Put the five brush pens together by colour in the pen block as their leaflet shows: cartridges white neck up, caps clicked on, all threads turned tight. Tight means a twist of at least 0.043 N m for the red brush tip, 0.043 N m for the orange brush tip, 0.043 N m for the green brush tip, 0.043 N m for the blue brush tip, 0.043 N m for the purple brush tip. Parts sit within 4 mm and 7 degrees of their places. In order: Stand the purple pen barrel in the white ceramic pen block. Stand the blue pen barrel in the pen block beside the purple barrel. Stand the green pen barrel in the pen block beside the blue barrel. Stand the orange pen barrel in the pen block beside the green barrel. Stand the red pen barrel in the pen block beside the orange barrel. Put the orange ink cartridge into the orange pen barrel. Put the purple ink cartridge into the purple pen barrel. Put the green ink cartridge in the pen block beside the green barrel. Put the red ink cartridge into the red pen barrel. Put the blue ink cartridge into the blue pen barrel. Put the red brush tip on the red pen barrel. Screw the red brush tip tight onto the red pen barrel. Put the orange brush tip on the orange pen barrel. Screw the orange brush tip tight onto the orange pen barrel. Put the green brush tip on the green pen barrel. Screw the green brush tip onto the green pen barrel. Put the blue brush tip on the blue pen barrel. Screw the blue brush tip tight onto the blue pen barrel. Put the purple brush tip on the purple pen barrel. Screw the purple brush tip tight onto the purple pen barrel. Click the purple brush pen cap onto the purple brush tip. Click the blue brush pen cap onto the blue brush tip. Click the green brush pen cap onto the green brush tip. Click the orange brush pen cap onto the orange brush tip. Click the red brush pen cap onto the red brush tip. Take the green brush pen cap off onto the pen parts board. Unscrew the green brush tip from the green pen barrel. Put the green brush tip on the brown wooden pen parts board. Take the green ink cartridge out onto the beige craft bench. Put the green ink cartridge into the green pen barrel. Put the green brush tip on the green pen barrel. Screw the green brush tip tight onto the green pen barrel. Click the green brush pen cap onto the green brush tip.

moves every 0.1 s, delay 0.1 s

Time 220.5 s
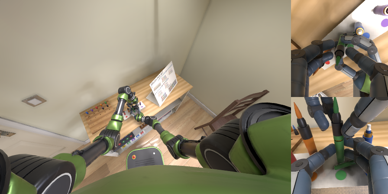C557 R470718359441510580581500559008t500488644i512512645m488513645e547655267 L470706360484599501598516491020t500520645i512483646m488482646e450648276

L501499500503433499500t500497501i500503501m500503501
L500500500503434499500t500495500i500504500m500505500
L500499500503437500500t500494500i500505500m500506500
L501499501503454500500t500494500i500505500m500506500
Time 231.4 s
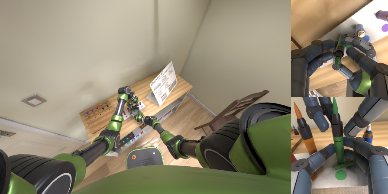C557 R470718359441510580581500559008t500487645i512511645m488512645e547655267 L470707360484599500599516502021t500521645i512483646m488482647e450649274

L500499499503434500500t500495500i500505500m500505500
L500500500503437500500t500495500m500505500
L501500501503454500500t500495500i500505500m500505500
L501499501503474500500t500497500i500501500m500502500
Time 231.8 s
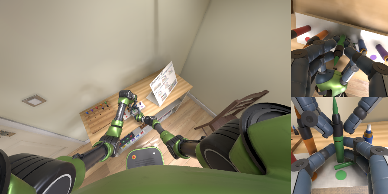C557 R470718359441510580581500559008t500487645i512511645m488512645e547655267 L470707360488599490565515575013t500516646i512486646m488486647e450651267

L501499500501492500500t500497499i500502499m500503499
L501499499500506500500t500494497i500504498m500506497
L501500498499528500500t500495497
L502500498499548501500t500496498i500503499m500505498
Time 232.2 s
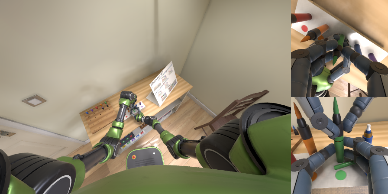C557 R470718359442510581581500559008t500487645i512511645m488512645e547655267 L471707361491599490547513587008t500513645i512489646m488487647e450652266

L502499497498561500500t500496498i500503499m500506498
Rt500523488m500481491 L502499497498566500500t500494498i500504499m500506498
L501499497497567500500t500493498i500505499m500507498
L501499497497567500500t500492497i500505498
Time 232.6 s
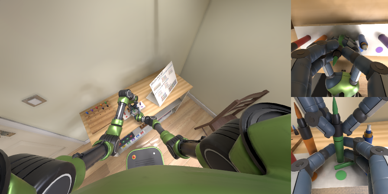C557 R470718359441510580581500559008t500487645i512511645m488512645e547655267 L471707360484599496592516536005t500511644i512491645m488488646e450650270

L500498497497567500500t500491496i500506498m500508497
L499499496497564499500t500493497i500504498m500507497
L499498497497546499500t500498499i500501499m500502499
L499498498498526500500t500501500i500499500m500499500
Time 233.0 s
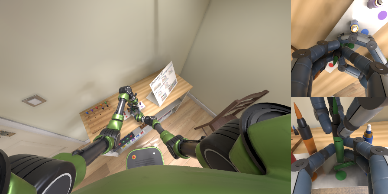C557 R470718359441510580581500559008t500487645i512511645m488512645e547655267 L471707359486599507588516456003t500511644i512492645m488489646e451647277

L499498499499508501500t500502500i500497500m500497500
L499498500500495501500t500503500i500496500m500496500
L499499501501472500500t500504500i500495500m500495500
L499499500501452500500t500505500i500493501m500495500
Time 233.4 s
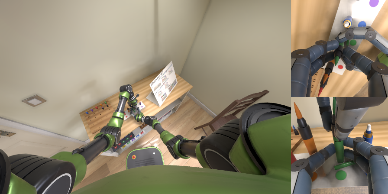C557 R470718359441510580581500559008t500487645i512511645m488512645e547655267 L471707359487599508578515439009t500514645i512489645m488486646e451646280

L500499500502438500500t500505500
L500499500502434499500i500496501
L501499500503433499500t500501501
L500499500503434499500t500497501i500503501m500503501
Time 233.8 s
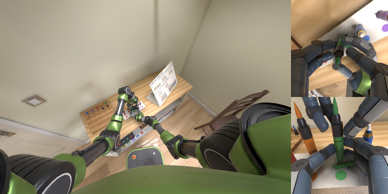C557 R470718359441510580581500559008t500487645i512511645m488512645e547655267 L471707360484599500599516502020t500520645i512483646m488482646e450649274

L500500500503434500500m500504501
L500500500503437500500t500495500i500504500m500505500
L501499501503454500500t500495500i500505500m500506500
L502499501503474500500t500495500m500505500
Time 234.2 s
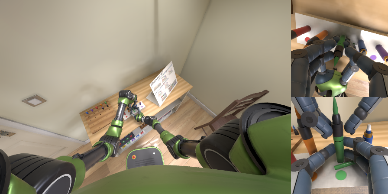C557 R470718359441510580581500559008t500487645i512511645m488512645e547655267 L470707360489599490565515575015t500517646i512486647m488485647e450651267

L502499500501492500500t500499499i500501499m500502499
L501500499500506500500t500496498i500503499m500504498
L501500498499528501500t500493496i500505497m500507496
L501500497499548501500t500496498i500503498m500505497
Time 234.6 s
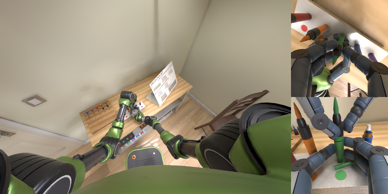C557 R470718359442510581581500559007t500487645i512512645m488512645e547655267 L471707361491599490549513586008t500513645i512489646m488487647e450652266

Rt500524487i500484493 L502499497498561500500t500498499i500502499m500504498
L502499497498566500500t500497499m500504499
L501499497497567500500t500495498i500503499
L501498497497567500500t500494497i500504498m500505498
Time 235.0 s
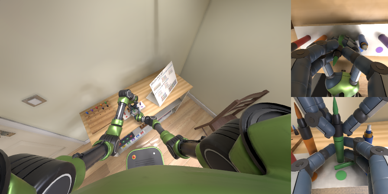C557 R470718359441510580581500559007t500487645i512512645m488512645e547655267 L471707360484599496592516536005t500512644i512490645m488488646e450650270

L500498497497567500500t500492497i500505498m500506498
L499498497497564499500t500494498i500504499m500505498
L499498497497546499500t500498500i500501500m500502500
L499498498498526500500t500501500i500498500m500499500
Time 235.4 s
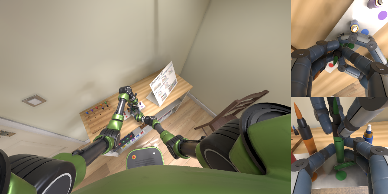C557 R470718359441510580581500559007t500488645i512512645m488512645e547655267 L471707359486599507588516456004t500511644i512491645m488489646e451647277

L499498499499508501500t500502500i500497500m500497500
L499498500499495501500t500503500i500496500m500496500
L499499500500473500500t500503500i500496500m500496500
L499499500502452500500
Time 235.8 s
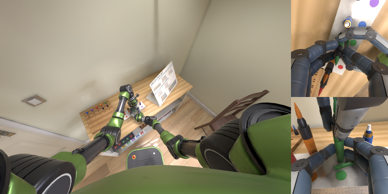C557 R470718359441510580581500559007t500488645i512512645m488512645e547655267 L471707359487599508578515439010t500515644i512488645m488487646e451646280

L500499500503438500500t500501499
L500499500503434500500
L501499500503433499500
L500500500503433499500t500499502i500501502m500503501
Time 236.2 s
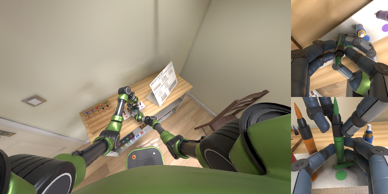C557 R470718359441510580581500559007t500488645i512512645m488512645e547655267 L470707360484599500599516502015t500517644i512486645m488484646e450649274

L500500500503434499500m500504501
L500499500503437499500t500498501i500503501m500504500
L501499501503454500500t500496500i500504500m500504500
L502499501502474500500t500498499i500502499m500502499
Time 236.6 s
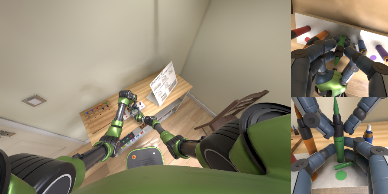C557 R470718359441510580581500559007t500488645i512512645m488512645e547655267 L470707360489599490565515575012t500516646i512487647m488487647e450651267

L502499500501490500500t500495498i500504498m500505498
L501499500t500494497i500504498m500507497
Lt500496499i500502499m500505498
Lt500496499i500503499m500506498
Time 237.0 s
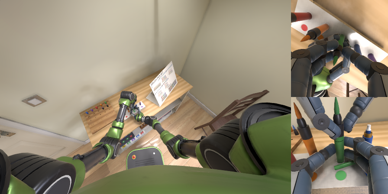C557 R470718359441510581581500559007t500488645i512512645m488512645e547655267 L471707361491599490546513588007t500513644i512490646m488487647e450652266

Lt500496498m500507497
Lt500495498i500504499m500508497
L500499499500503500500t500494498i500505499m500509497
L501499499500509500500t500494498
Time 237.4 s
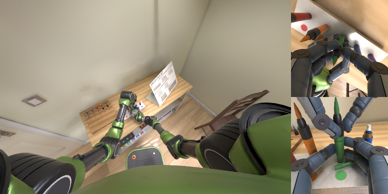C557 R470718359441510581581500559007t500488645i512512646m488512645e547655267 L471707361491599490546513588005t500511644i512491645m488488647e450652266

L501499498499528501500m500509497
L502499497498548501500
L502499497498561500500t500493498i500505498
L502500497498566499500t500492497m500509497
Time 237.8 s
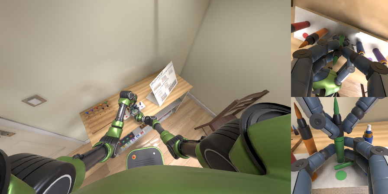C557 R470718359441510580581500559007t500488645i512512646m488513645e547655267 L471707360487599492570515570004t500511644i512492646m488489647e450651267

L501500497498567499500t500490496i500506497m500510496
L500499496497567500500
L500499496497567500500
L499499497497563500500t500493497i500504498m500507497
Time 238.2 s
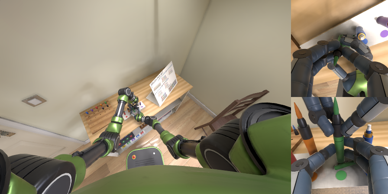C557 R470718359441510580581500559007t500488645i512512646m488513645e547655267 L471707360484599502599516495003t500511644i512492645m488490647e450649274

L500499497497546500500t500497499i500501500m500502499
L499499498498526500500t500501500i500499500m500499500
L499499499499508500500t500502500i500498500m500498500
L498499500500494500500t500503500i500497500m500497500
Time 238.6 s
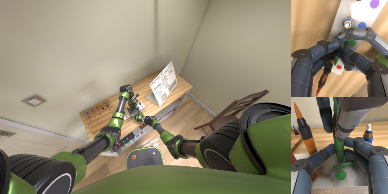C557 R470718359441510580581500559007t500488645i512512646m488513645e547655267 L471707359488599508577515438005t500512645i512492646m488489647e451646280

L499499500501472501500t500504500i500495500m500496500
L499499500502452501500t500506500i500492501m500494500
L500499500502439500500t500506500i500493501
L500499500503434499500
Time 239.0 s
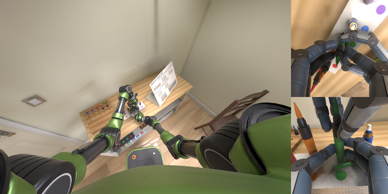C557 R470718359441510580581500559007t500488645i512512646m488513645e547655267 L471707360485599505591516462015t500517645i512487646m488485647e451647278

L501499500503433499500t500500501
L501499500503433499500t500497501i500504500m500505500
L500499500503434500500t500496500
L500499500503437500500t500495500i500505500m500505500
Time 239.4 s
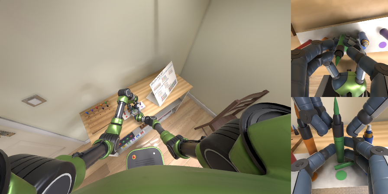C557 R470718359441510580581500559007t500488645i512512646m488513645e547655267 L470707360485599494589516543020t500520646i512483646m488482647e450650270

L501499501503454500500t500495500i500505500m500505500
L502500501502474500500t500495500
L502500501501493500500t500499500i500501500m500501500
L501500500500506500500t500497498i500502499m500504498
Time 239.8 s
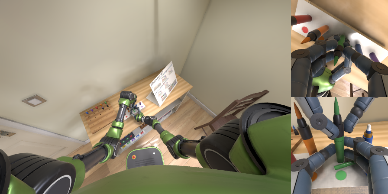C557 R470718359441510581581500559007t500488645i512512646m488513645e547655267 L470707360491599489548514587009t500514646i512489646m488487647e450652266

L501499498500527500500t500496498i500503499m500505498
L501499497499548501500
L502499497498562500500t500495499i500504499m500506498
L502499497498566500500t500494498i500504498m500506498
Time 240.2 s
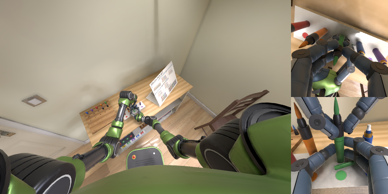C557 R470718359441510580581500559007t500488645i512512646m488513645e547655267 L471707360488599492570515570006t500513644i512490646m488489647e450651267

L501499497497567500500t500493497i500505498m500506498
L501499497497567500500t500492496m500507497
L500499497497567500500t500491496i500506498m500508497
L499499496497563499500t500493497i500505498m500506497
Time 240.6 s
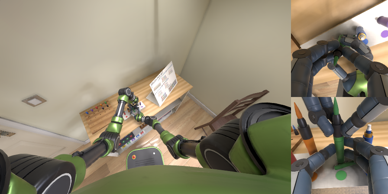C557 R470718359441510580581500559007t500488645i512512646m488513645e547655267 L471707360484599502598516495004t500512644i512492646m488490646e450649274

L499498497497546499500t500498499i500501499m500502499
L499498498498526500500t500501500i500499500m500499500
L499498499499508501500t500502500i500497500m500497500
L499498499500495501500t500503500i500496500m500496500
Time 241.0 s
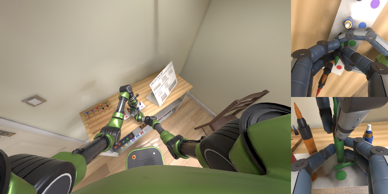C557 R470718359441510580581500559007t500488645i512512646m488513645e547655267 L471707359488599509577515439005t500513644i512491645m488489646e451646280

L499499500501473500500t500504500i500495500m500495500
L500499500501452500500t500506500i500493500m500494500
L500499501502438500500t500505501i500494501
L500499500502434499500t500502501
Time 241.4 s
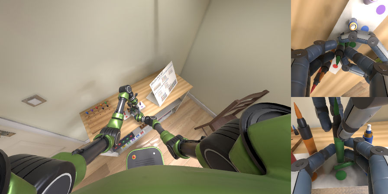C557 R470718359441510580581500559007t500488645i512512646m488513645e547655267 L471707360485599505591516462015t500518645i512486645m488484646e451647277

L500499500503433499500i500497501
L500499500503433499500t500497500i500503500m500504500
L500500500503433500500t500495500i500504500
L500500500503437500500t500495500i500505500m500504500
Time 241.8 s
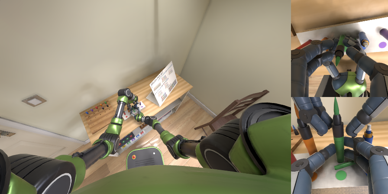C557 R470718359441510580581500559007t500488645i512512646m488513645e547655267 L470707360486599494589516543020t500519645i512482646m488482646e450650270

L501499501503455500500t500495500i500504500m500504500
L502499501503475500500t500495500i500504500m500504500
L502499500501492500500t500499500i500501500m500499500
L501500499500505500500t500497498i500502499m500503499
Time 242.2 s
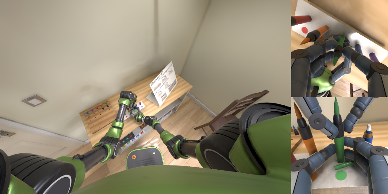C557 R470718359441510581581500559007t500488645i512512646m488513645e547655267 L470707361491599490549513586009t500513646i512488646m488486647e450652266

L501500498499527501500t500496497i500503498m500504498
L501500497498548501500t500496498i500502499
L502499497498562500500t500496499i500503500m500504499
L502499497498566499500i500503499
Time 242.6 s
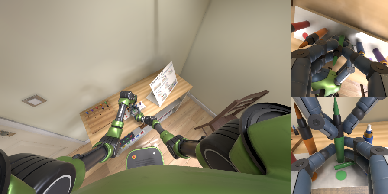C557 R470718359441510580581500559007t500488645i512512646m488513645e547655267 L471707360487599491570515570006t500512644i512490645m488487646e450651267

L501499497498567499500t500494498i500504499m500504499
L501499496497567500500t500493497m500505498
L500499496497567500500t500492497i500504499m500506498
L499499496497564500500t500493497m500505498
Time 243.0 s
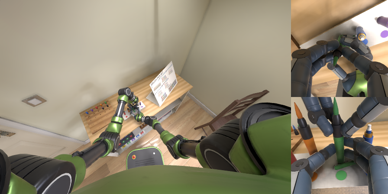C557 R470718359441510580581500559007t500488645i512512646m488513645e547655267 L471707360484599502599516495005t500511644i512491645m488488646e450649274

L499498497497546500500t500498499i500501499m500501499
L499498498498526500500t500501500i500499500m500499500
L499498499499508500500t500502500i500497500m500497500
L499498500500494500500t500503500i500496500m500496500
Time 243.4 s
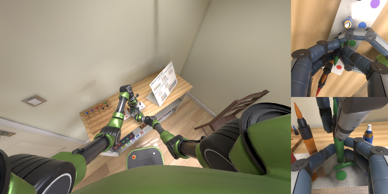C557 R470718359441510580581500559007t500488645i512512646m488513645e547655267 L471707359487599508579515440005t500512644i512491645m488488646e451646280

L499499501501472501500t500504500i500495500m500495500
L499499501501452500500t500505500i500494500
L500499500502439500500t500505501i500494501
L500499499503434499500m500498501
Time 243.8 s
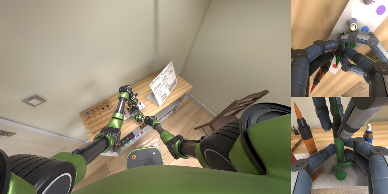C557 R470718359441510580581500559007t500488645i512512646m488513645e547655267 L471707360486599506587516454014t500516645i512487645m488484646e451647278

L501499500503433500500t500501501
L500499500503433499500t500497500i500502500m500502500
L500499500503434500500t500496499
L500500500503437500500t500496500i500502500m500503500
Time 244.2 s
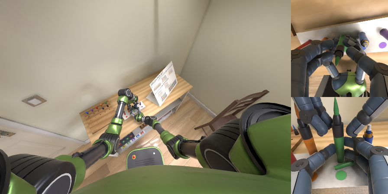C557 R470718359441510581581500559007t500488645i512512646m488513645e547655267 L470707360485599494589516543020t500519646i512482646m488482647e450650270

L501499501503454500500t500495500i500504500m500505500
L502499501503474500500
L502499500502490500500t500495500i500504500m500505500
Lt500495500i500504500m500501500
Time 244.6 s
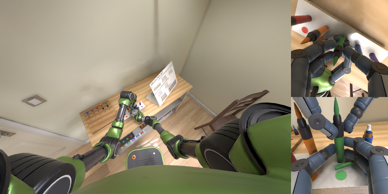C557 R470718359441510581581500559007t500488645i512512646m488513645e547655267 L470707361491599490548514587011t500514645i512486646m488486647e450652266

Lt500495500i500504501
Lt500501499i500504500m500500499
Li500505500
L500500499500502500500t500496499i500503499m500504499
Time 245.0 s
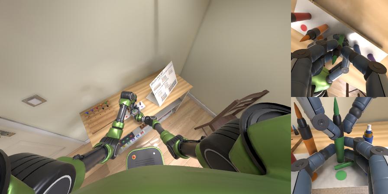C557 R470718359441510580581500559007t500488645i512512646m488513645e547655267 L471707361491599490546513588007t500511646i512489647m488485647e451652266

L500500499499511500500t500489497i500504498m500507498
L501499498499524500500t500488496i500505497m500508498
L501499498498538500500i500506497
L502499497498548500500t500490496i500508497m500508497
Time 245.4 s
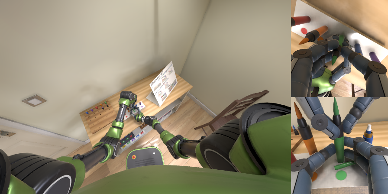C557 R470718359441510580581500559007t500488645i512512646m488513645e547655267 L471707361490599491557514581004t500510645i512490647m488487647e450652266

L501499497498554500500t500489495m500509496
L501499497498554500500t500488494i500509496m500510496
L501499497498548500500t500487494
L500499497499539500500
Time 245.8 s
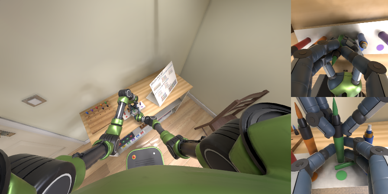C557 R470718359441510580581500559007t500488645i512512645m488513645e547655267 L471707360485599497594515532002t500509645i512492646m488487647e450650271

L500499498499524500500i500504498m500510496
hold
hold
hold
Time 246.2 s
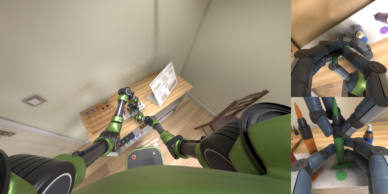C557 R470718359441510580581500559007t500488645i512512646m488513645e547655267 L471707360485599501599515496001t500509645i512494645m488487647e450649274

L499498499499516500500
L499499498499533500500
L498499497498544500500
L498499497498545501500
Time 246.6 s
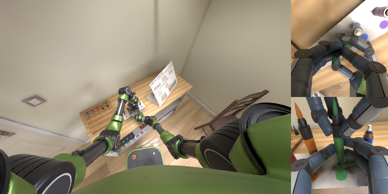C557 R470718359441510580581500559007t500488645i512512646m488513645e547655267 L471707360485599503597515479001t500509645i512494645m488487647e450648276

L499498498499534501500
Ri500483492m500481492 L499498498499521500500t500491496i500503499m500508497
L498498499t500497499i500501500m500503499
L498498500500501501500t500501500i500499500m500499500
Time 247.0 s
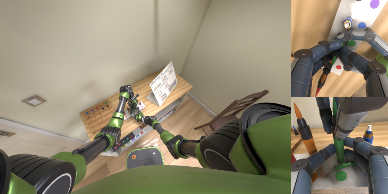C557 R470718359442510581581500559007t500488645i512512645m488513645e547655267 L471707359488599508578515439001t500509645i512494645m488488647e451646279

L498498501500496501500t500502500i500498500m500498500
L499498501500491501500t500503500i500497500m500496500
L499499500501476501500t500503499i500495500m500495500
L499499500502460500500t500507499i500491500m500493500
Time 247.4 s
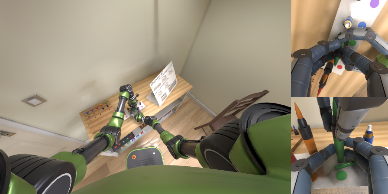C557 R470718359441510580581500559007t500488645i512512645m488513646e547655267 L471707359487599508579515441007t500513646i512492645m488486647e451646280

L500499500502449500500t500507499i500491501m500497500
L500499500502445500500t500506500
L501499500502444500500t500502501
L501500500503444499500t500499501
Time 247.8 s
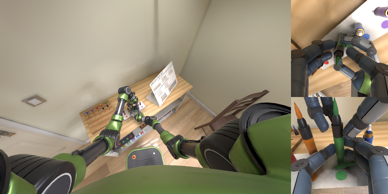C557 R470718359441510580581500559007t500488645i512512645m488513646e547655267 L471707360484599502597516484020t500520645i512484646m488481647e450648275

L500499500503444499500
L500499500503444500500t500496500i500502500m500503500
L500499499503445500500t500497499
L500499500503448500500t500494498i500505499m500505499
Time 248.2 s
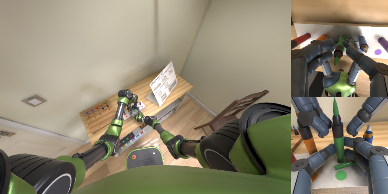C557 R470718359441510580581500559007t500488645i512512645m488513646e547655267 L470707360487599493579515559020t500519646i512482646m488481647e450651268

L500500500502461500500t500495500i500504500m500505500
L501500501501477500500i500504500m500505500
L501499501501490500500t500497501i500503501m500504500
L501499500t500496501i500504501m500499500
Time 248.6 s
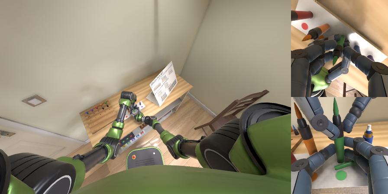C557 R470718359441510581581500559007t500488645i512512645m488513646e547655267 L470707361492599489539513591010t500514645i512487646m488486647e451652266

Lt500495500i500504500m500500499
Lt500499500i500506500
Lt500497499i500503499m500504499
L500499499500502500500t500492496i500506497m500508498
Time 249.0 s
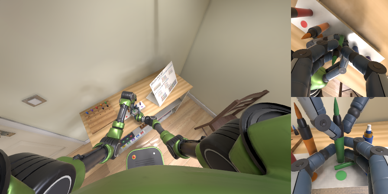C557 R470718359441510580581500559007t500488645i512512645m488513646e547655267 L471707361492599490537513592006t500511646i512490647m488485647e451652266

L501499498499513500500t500488494i500508496m500510497
L501499498499526500500
L502499497498542500500t500489495m500509497
L502499497498552500500t500489495i500508496m500509496
